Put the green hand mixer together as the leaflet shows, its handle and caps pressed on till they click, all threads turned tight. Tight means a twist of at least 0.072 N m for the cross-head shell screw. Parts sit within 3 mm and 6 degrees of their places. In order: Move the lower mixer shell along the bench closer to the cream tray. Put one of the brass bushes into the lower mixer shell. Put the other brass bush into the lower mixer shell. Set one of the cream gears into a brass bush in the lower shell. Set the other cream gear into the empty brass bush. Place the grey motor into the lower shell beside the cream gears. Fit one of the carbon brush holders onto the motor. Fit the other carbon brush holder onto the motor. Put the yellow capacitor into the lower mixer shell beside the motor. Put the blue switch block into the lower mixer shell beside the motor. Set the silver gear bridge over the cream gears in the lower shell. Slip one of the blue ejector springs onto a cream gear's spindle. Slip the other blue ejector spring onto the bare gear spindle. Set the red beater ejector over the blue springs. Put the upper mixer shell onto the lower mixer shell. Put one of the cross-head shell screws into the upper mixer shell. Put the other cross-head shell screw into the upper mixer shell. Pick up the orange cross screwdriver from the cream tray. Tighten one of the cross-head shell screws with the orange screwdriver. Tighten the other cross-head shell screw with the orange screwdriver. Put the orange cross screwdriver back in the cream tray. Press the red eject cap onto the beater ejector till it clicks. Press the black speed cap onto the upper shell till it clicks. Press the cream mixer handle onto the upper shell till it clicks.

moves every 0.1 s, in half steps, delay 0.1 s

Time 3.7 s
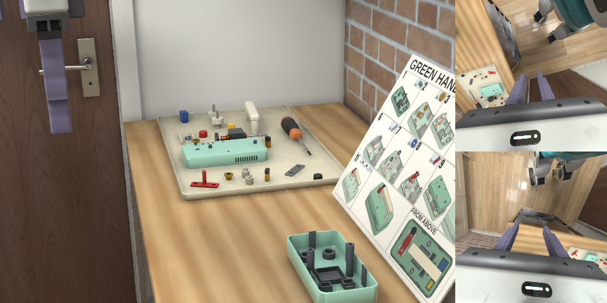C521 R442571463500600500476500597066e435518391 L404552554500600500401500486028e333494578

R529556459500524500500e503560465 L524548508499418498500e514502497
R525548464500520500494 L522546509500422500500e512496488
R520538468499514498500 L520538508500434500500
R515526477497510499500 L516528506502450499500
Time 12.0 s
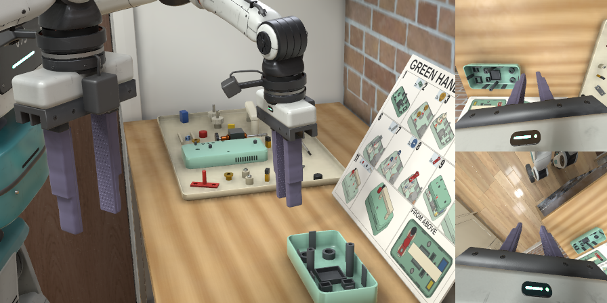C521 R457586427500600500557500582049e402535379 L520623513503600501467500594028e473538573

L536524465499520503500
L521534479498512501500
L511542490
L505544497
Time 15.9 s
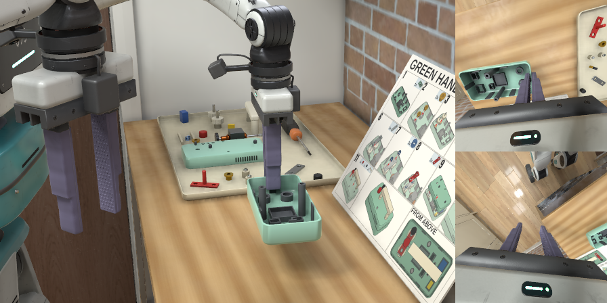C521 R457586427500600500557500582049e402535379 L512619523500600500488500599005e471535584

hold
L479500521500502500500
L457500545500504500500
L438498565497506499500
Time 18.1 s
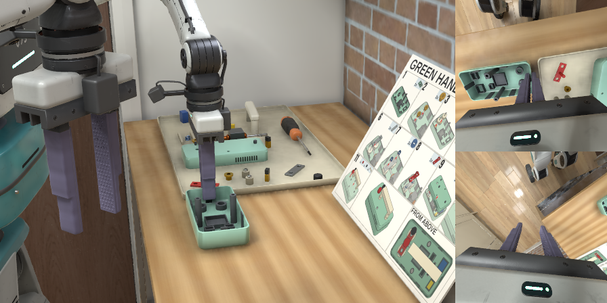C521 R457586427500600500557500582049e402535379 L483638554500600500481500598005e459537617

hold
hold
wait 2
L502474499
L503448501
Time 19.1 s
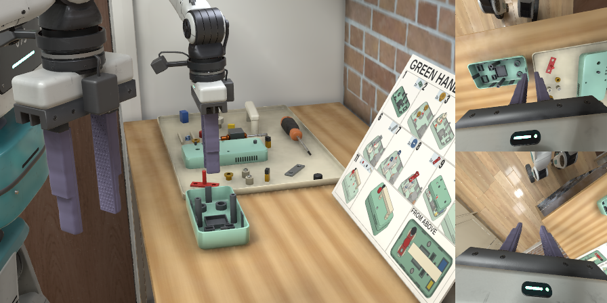C521 R457586427500600500557500582049e402535379 L486624560500600500482500598019e454533622

L543498593e464512540
L540502583e472520534
L531506563502498499500e482520522
L520510541
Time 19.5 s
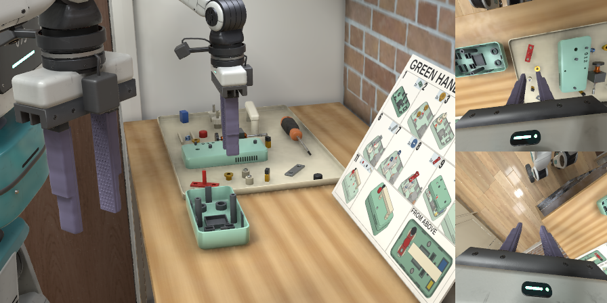C521 R457585427500600500557500582049e402535379 L495624578500600499481501598028e446536631

L510508520
hold
hold
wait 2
L500502500
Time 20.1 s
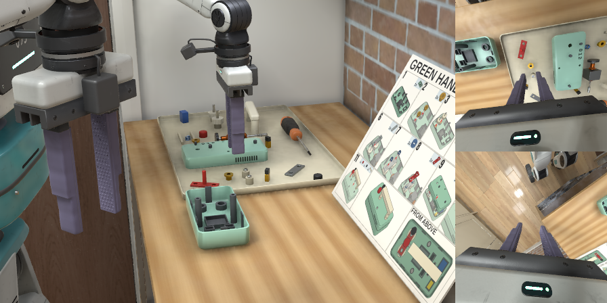C521 R457586427500600500557500582049e402535379 L497625582500600500481500598028e444537633

hold
hold
hold
L493518499
L484536499
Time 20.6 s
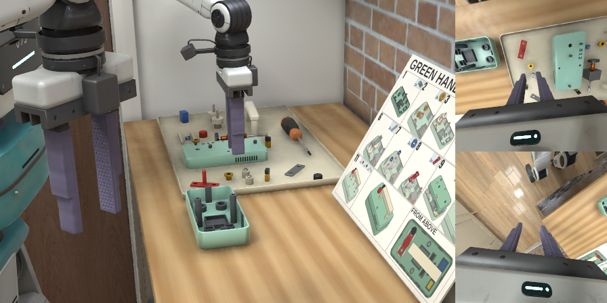C521 R457586427500600500557500582049e402535379 L497625582501600500481500598028e444538633

L479546499e498532510
L481548498
L488542499
L495534498
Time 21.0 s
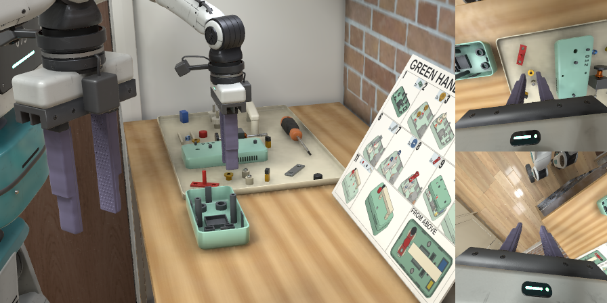C521 R457585427500600500557500582049e402535379 L493634582500600500481500598028e444543634

L499518498
L500506500
hold
L500500500500500500472
hold
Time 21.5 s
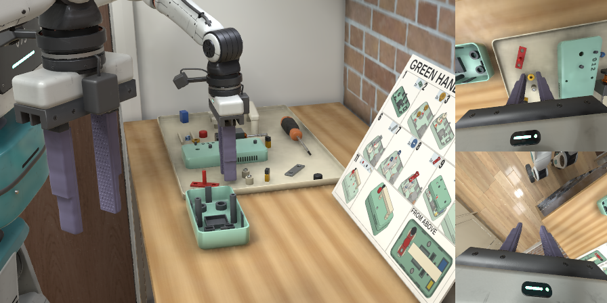C521 R457586427500600500557500582049e402535379 L493639582501600500481500598028e445545634

hold
hold
hold
hold
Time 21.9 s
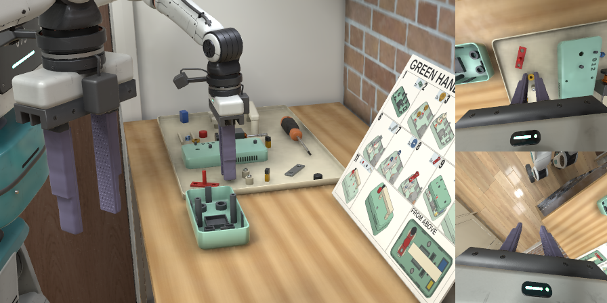C521 R457586427500600500557500582049e402535379 L493639582501600500481500598017e445545634

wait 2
L500474500
L500448500
L498432496
L497430484
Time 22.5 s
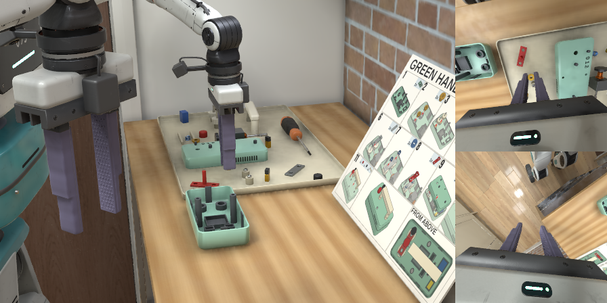C521 R457586427500600500557500582049e402535379 L492632582501600500481500598017e444543635

L495446453501500502500e518470478
L494468423e540470458
L491488404e553478445
L490498396498502501500e556486437
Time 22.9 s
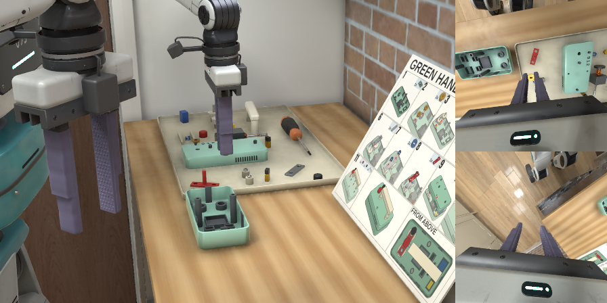C521 R457586427500600500557500582049e402535379 L491621569500600501481499598017e447537630

L491508404e550490438
L492518419
L494536445
L498550472
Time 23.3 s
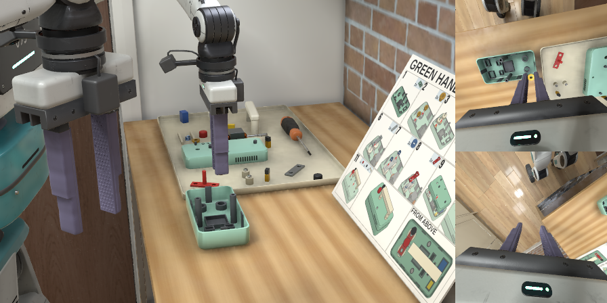C521 R457586427500600500557500582049e402535379 L489624550500600500482500598017e459535616

L499552489
L499544498
L500526500
L501510502
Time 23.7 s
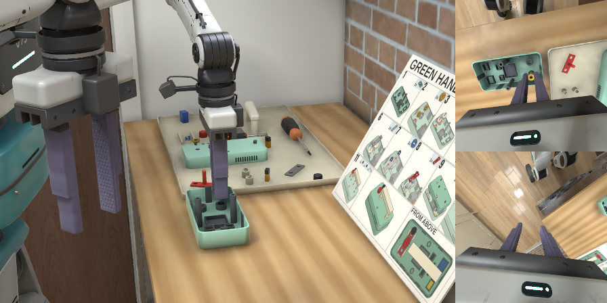C521 R457586427500600500557500582049e402535379 L489635548500600500482500598017e462540613

hold
L500500500
hold
hold
L500500500
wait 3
L500502500
L498506501
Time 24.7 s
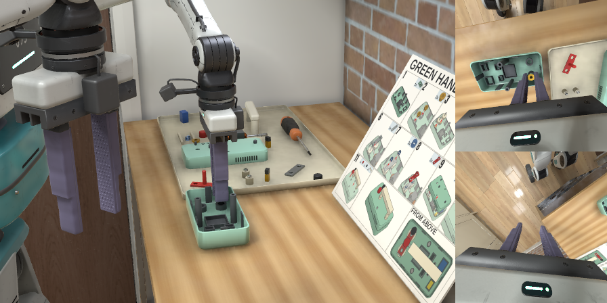C521 R457586427500600500557500582049e402535379 L489635548500600500482500598017e462541613

L498508501
L500508500
L503508501
L501508502
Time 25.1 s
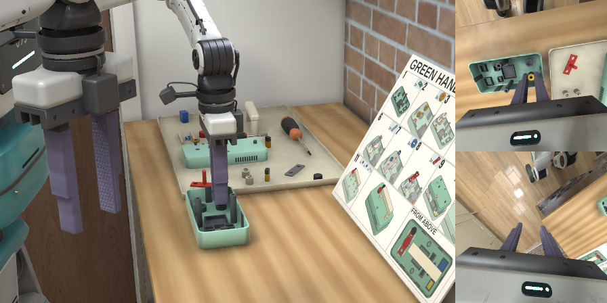C521 R457586427500600500557500582049e402535379 L489637548500600500482500598017e463542613

L500500500
hold
hold
hold
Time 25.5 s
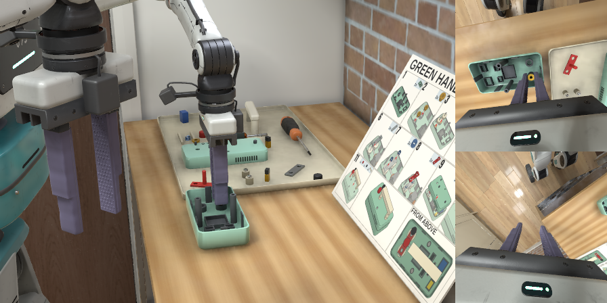C521 R457586427500600500557500582049e402535379 L489637548500600500482500598017e463542613

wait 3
L501500502
hold
L501502502
L501502502
hold
L498502501
L497500499
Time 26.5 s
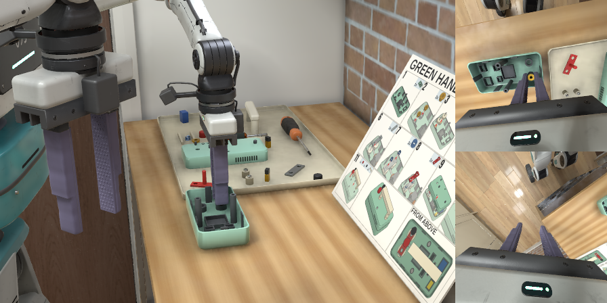C521 R457586427500600500557500582049e402535379 L489637548500600500482500598017e463542613

L499500498
L501500497
L504500498
L502502499
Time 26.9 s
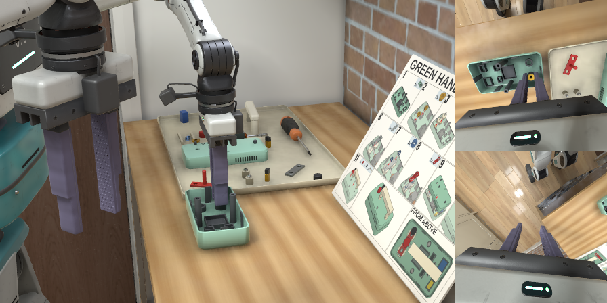C521 R457586427500600500557500582049e402535379 L489637548500600500482500598017e463542613

L500504500
L498506501
L498508501
hold
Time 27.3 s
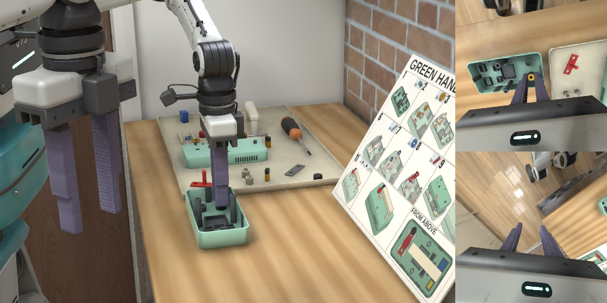C521 R457586427500600500557500582049e402535379 L489638548500600500482500598017e463542613

hold
hold
L500500500500500500510
L500500500500500500507
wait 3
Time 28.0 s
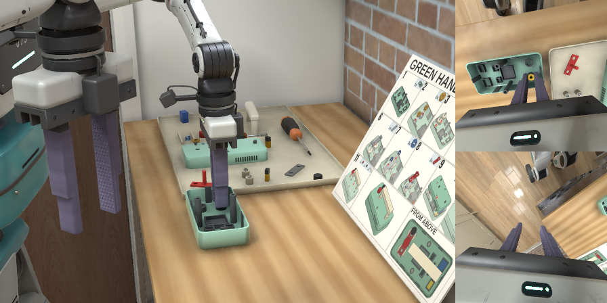C521 R457586427500600500557500582049e402535379 L489638548500600500482500598024e463542613

hold
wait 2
L500472500
L499442503
L499426512500504500500
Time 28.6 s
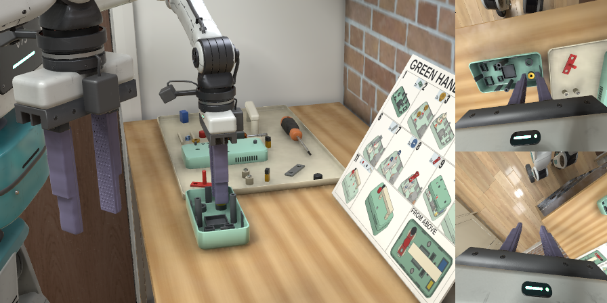C521 R457586427500600500557500582049e402535379 L489634548500600500482500598024e462542613

L494430529500512500500
L489454565500530500500e454484556
L485480598501546502503e436500575
L482494613501552502500e426514580
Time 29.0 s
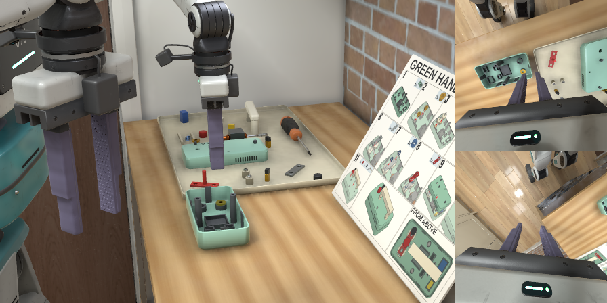C521 R457586427500600500557500582049e402535379 L487622558500600500498500600024e455536621

L481500616500554500500e418524578
L479500617502554499500
L480502619503554501500
L482502618503554501500
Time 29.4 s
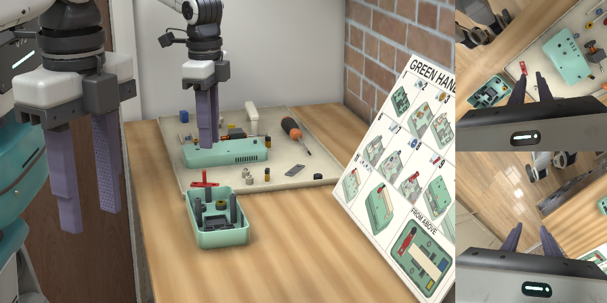C521 R457586427500600500557500582049e402535379 L483621584500600499537501593027e437541639

L483500617502554499500
L482500618502554499500
L482500618503554501503
L483500612503552501500
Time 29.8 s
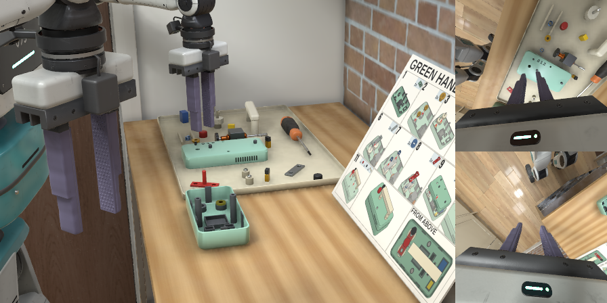C521 R457586427500600500557500582049e402535379 L479621609500600499571501570027e417550649

L484502601503548501500
L488514572503534501500
L493522541502518499500
L499518516502508499500
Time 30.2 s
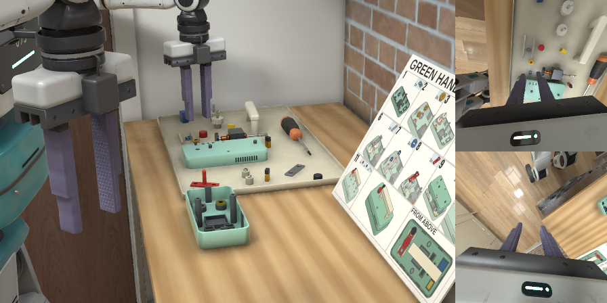C521 R457586427500600500557500582049e402535379 L476623628500600499589501546030e405556651

L502508504
hold
L500500500
hold
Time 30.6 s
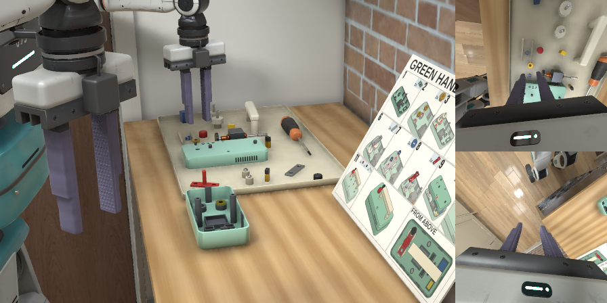C521 R457586427500600500557500582049e402535379 L476625629500600500590500544030e404556651

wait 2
L497518508
L492538515
L489548519
L491548518
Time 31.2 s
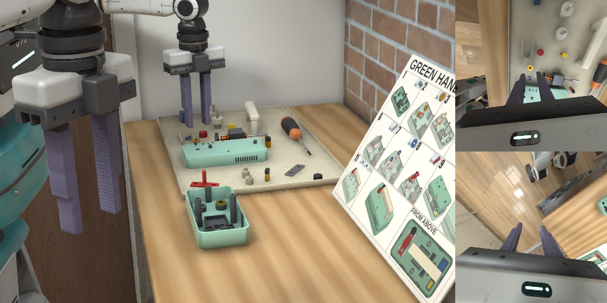C521 R457586427500600500557500582049e402535379 L475629631500600500590500544030e403557651

L494542512
L498534505
L499518503
L500504500
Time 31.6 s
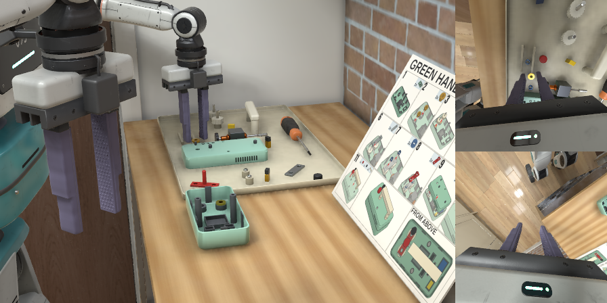C521 R457586427500600500557500582049e402535379 L473638634500600500590500544030e402557651

hold
L500500500502500499470
hold
L500500500500500500500
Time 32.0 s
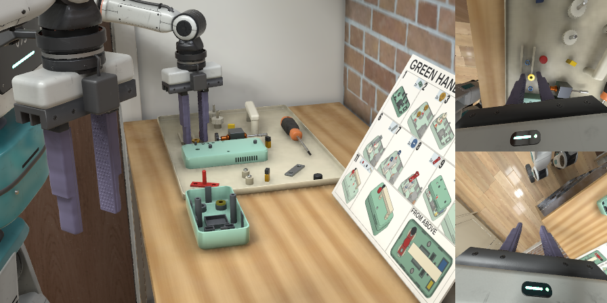C521 R457586427500600500557500582049e402535379 L473639634500600500590500544030e402557651

hold
hold
hold
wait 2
L500472500
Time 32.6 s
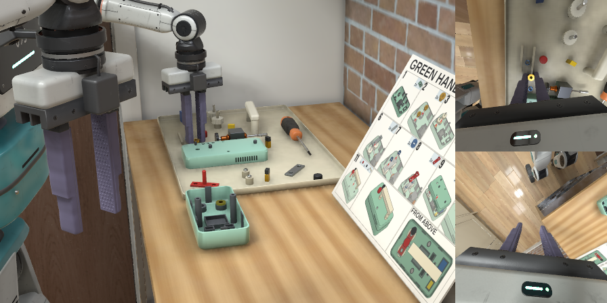C521 R457586427500600500557500582049e402535379 L473639634500600500590500544018e402557651

L500442500
L500424496
L501422484500498500500
L503442452498480501500
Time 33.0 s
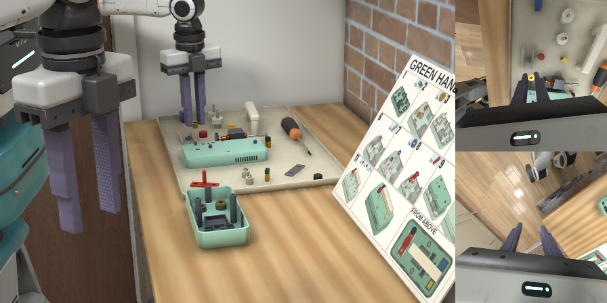C521 R457586427500600500557500582049e402535379 L473626633501600500590499544018e400557651

L506466417499462503500
L509486395501454502500
L509496385500452500500
Re500500500 L508500383497450499500e568466485
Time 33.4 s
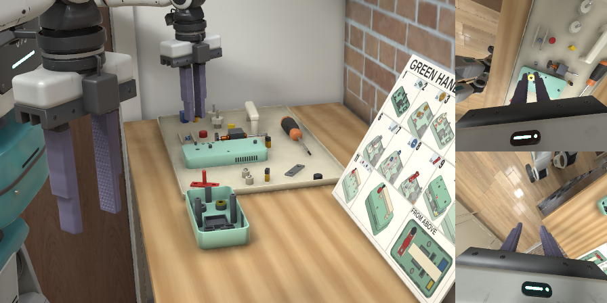C521 R457586427500600500557500582049e402535379 L475619614500600501574499567018e408554651

L508500383497448499500e576460479
L510500382497448499500e586458467
L509502380496450502500e593462457
L510500382498450501500e595462448
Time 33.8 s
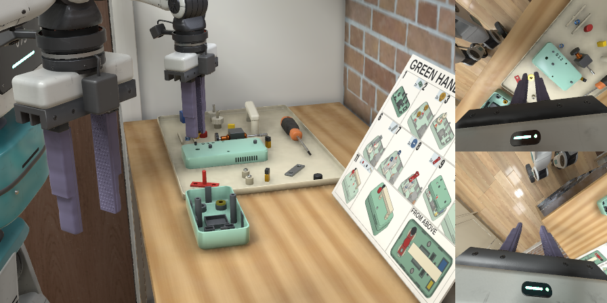C521 R457586427500600500557500582049e402535379 L477620589500600501543499590018e425546646

L510500382497448499500e592466438
L510500382497448499500e587470431
L510500384497450499500e582474422
L509508394497452499500e573482420
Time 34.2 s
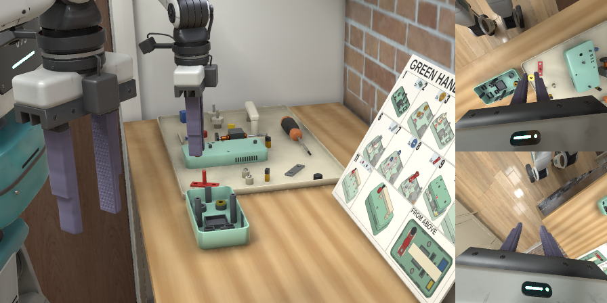C521 R457586427500600500557500582049e402535379 L478619563500600501507499600018e446538632

L508520412497456499500e559496429
L506540444497474499500e540508450
L505558473
L503560492497498499500
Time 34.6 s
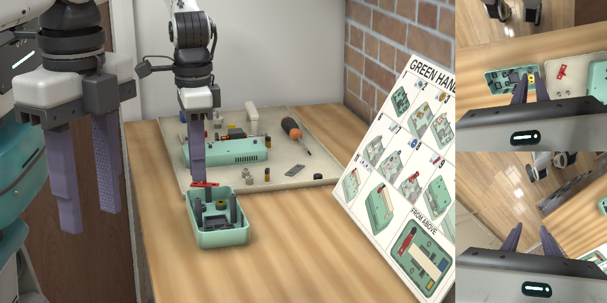C521 R457586427500600500557500582049e402535379 L479626547500600501482499598018e459536616

L502550499
L501528502
L501510502
hold
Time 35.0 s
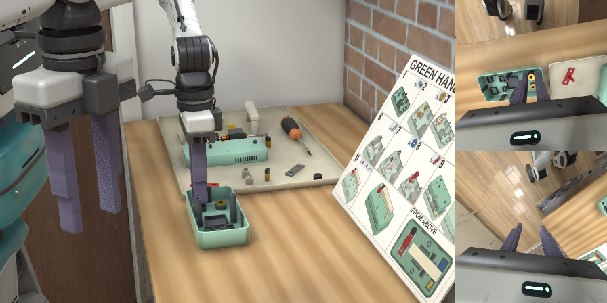C521 R457586427500600500557500582049e402535379 L480635546500600500481500598018e462542615

L500500500
L500500500
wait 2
L500502500
L498504501
L498504501
L500506500
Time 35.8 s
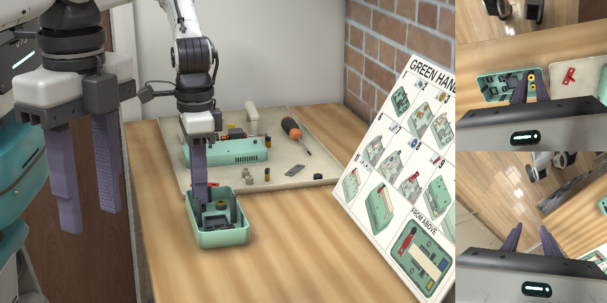C521 R457586427500600500557500582049e402535379 L480635546500600500481500598018e462542615

L500508500
L500510500
L500508500
L500508500
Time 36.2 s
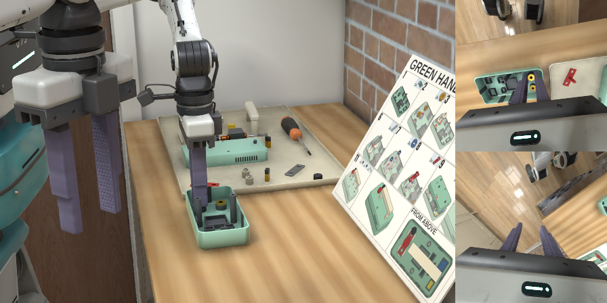C521 R457586427500600500557500582049e402535379 L480637546500600500481500598018e462543614

L500506500
hold
hold
L500502500500500500510
L500502500500500500506
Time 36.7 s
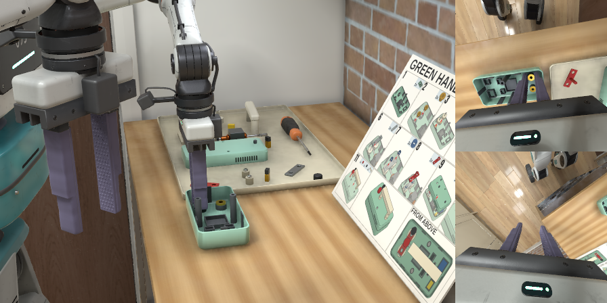C521 R457586427500600500557500582049e402535379 L480638546500600500481500598018e462544614

hold
hold
hold
hold
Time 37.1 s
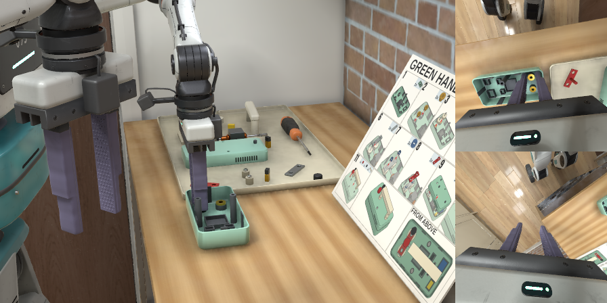C521 R457586427500600500557500582049e402535379 L480638546500600500481500598024e462544614

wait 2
L500472500
L500444500
L502428508e482460513
L503428525
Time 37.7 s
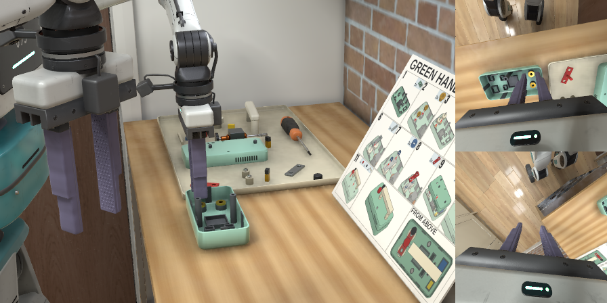C521 R457586427500600500557500582049e402535379 L480630546500600500482500598024e461541615

L506450559
L508478594
L508494614
L511498615
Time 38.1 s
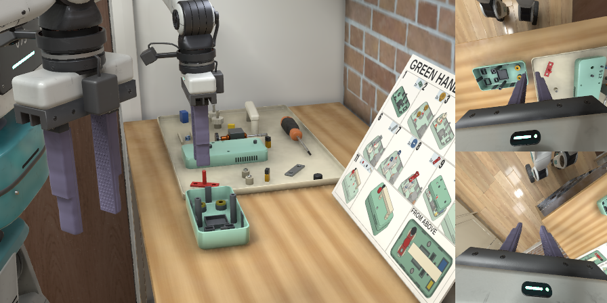C521 R457586427500600500557500582049e402535379 L481621562500600499481501598024e451537626

L511500615e425518561
L511502615503498501500
L511502615
L510502617503500501497
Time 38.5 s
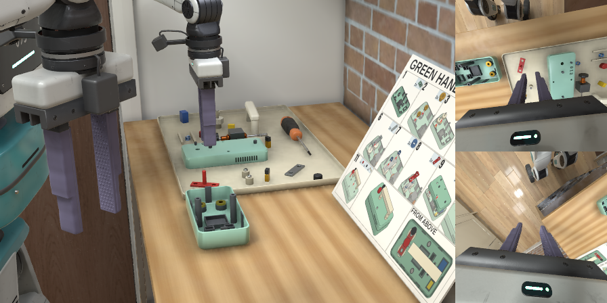C521 R457586427500600500557500582049e402535379 L483621587500600499481501598024e434542640

L510500617
L511500615
L511500615
L511500615
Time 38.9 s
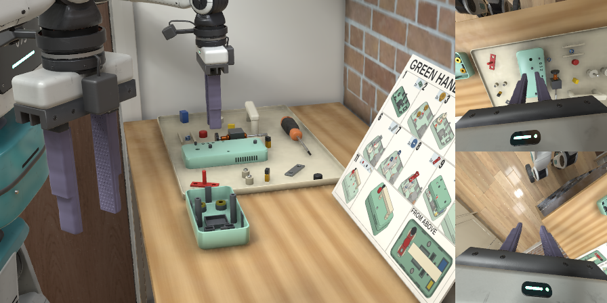C521 R457586427500600500557500582049e402535379 L486621612499600499481501598021e421549647

L511500615
L511500615
L511500615
L511500615502500499496
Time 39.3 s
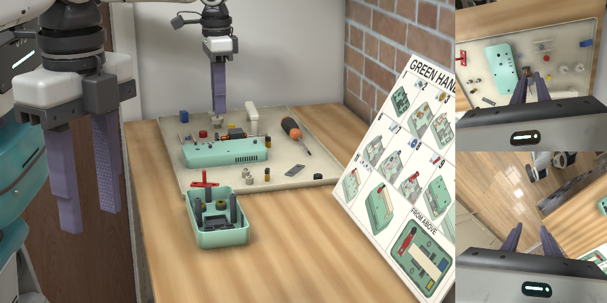C521 R457586427500600500557500582049e402535379 L488621638499600499481501598021e414552649

L511500610e507492497
L510502599e515490495
L511512568e515494495
L508522539
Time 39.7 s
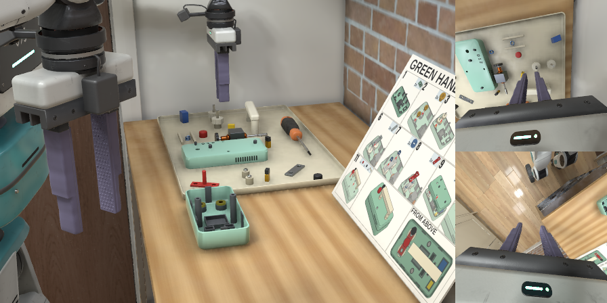C521 R457586427500600500557500582049e402535379 L490622660500600499481501598017e415551649

L505516515
L502508504
hold
L500500500502498499500
